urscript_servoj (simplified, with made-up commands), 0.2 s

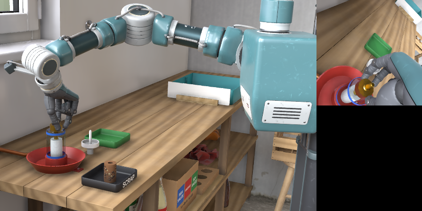R joints 101 14 -116 67 93 -107 154, 600 -120 121, 0 -1 -100, -27 -96 1, 19, tips 5 33 121, 27 66 124, 1 68 125, -10 41 57, -21 41 52. Torso joints 623. Base. Camera 306 1106 502, 1 -97 -25, -100 -2 4
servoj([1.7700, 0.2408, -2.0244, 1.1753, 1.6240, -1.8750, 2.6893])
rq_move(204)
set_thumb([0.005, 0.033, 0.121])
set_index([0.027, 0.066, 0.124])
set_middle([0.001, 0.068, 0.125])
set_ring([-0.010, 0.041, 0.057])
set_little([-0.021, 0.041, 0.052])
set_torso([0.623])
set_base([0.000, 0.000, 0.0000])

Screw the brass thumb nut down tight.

servoj([1.7583, 0.2290, -2.0140, 1.1315, 1.6434, -1.8894, 2.7234])
rq_move(243)
set_thumb([0.025, 0.070, 0.101])
set_index([0.020, 0.042, 0.114])
set_middle([0.005, 0.046, 0.114])
set_base([0.000, 0.000, 0.0002])
